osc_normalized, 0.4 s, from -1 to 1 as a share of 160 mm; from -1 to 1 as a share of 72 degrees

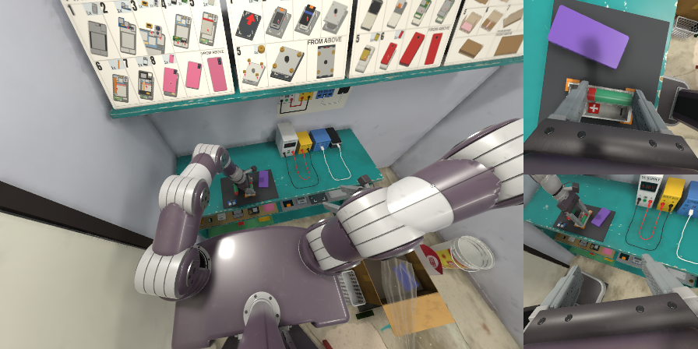R 237 -322 326, 58 36 -73, 55 -84 3, 94. L 474 -11 40, 3 -40 -92, -100 -8 0, 69. Base. Camera 8 -11 932, 52 -7 -85, -13 -99 0

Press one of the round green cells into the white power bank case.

[0.003, -0.001, -0.001, 0.000, 0.000, 0.000, -1.00, 0.002, 0.000, 0.017, 0.000, 0.000, 0.000, -0.80, 0.000, 0.000, 0.000]
